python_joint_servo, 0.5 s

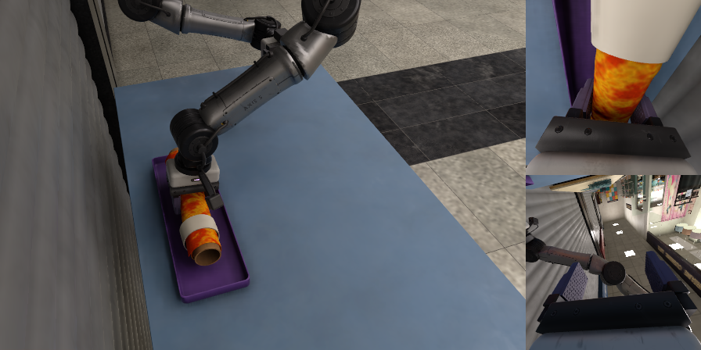R joints 23 19 -119 104 -84 -70 104, 161 75 192, 69 72 1, -72 69 0, 92. L joints 49 -3 -84 36 59 -55 -96, 550 -18 52, 8 -11 -99, 64 -76 13, 54. Torso joints 596. Camera 1074 342 706, -68 -26 -68, -36 93 0
right.servo_j([0.405, 0.334, -2.082, 1.820, -1.459, -1.223, 1.814])
right.gripper.move(0.092)
left.servo_j([0.848, -0.060, -1.461, 0.620, 1.023, -0.955, -1.676])
left.gripper.move(0.054)
torso.move(0.596)

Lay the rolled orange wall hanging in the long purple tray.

left.servo_j([0.829, -0.156, -1.432, 0.400, 1.055, -0.879, -1.804])
left.gripper.move(0.051)
